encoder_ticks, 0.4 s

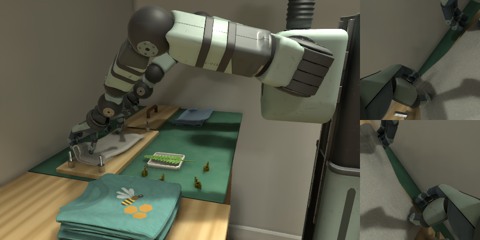R joints 115 -12 18 76 17 9 2, 653 -28 41, 16 1 -99, 98 13 16, 25, tips 12 20 104, 18 59 105, 3 58 105, -10 58 102. L joints 109 21 41 84 24 18 -33, 651 142 41, 16 -2 -99, -98 12 -16, 26, tips 12 -20 104, 18 -58 105, 3 -58 105, -11 -58 102. Torso joints 684. Base. Camera 159 783 378, 26 -91 -31, -96 -27 -1
3354,1906,2253,2917,2237,2152,2070,25,12,20,104,18,59,105,3,58,105,-10,58,102,3287,2287,2512,3007,2324,2252,1673,26,12,-20,104,18,-58,105,3,-58,105,-11,-58,102,684,0,0,2048

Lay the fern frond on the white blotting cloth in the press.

3433,1919,2273,2954,2240,2091,2070,32,12,18,104,18,61,105,3,61,105,-10,61,102,3360,2292,2526,3037,2386,2197,1698,32,13,-17,104,18,-61,105,3,-61,105,-11,-62,102,684,0,0,2048
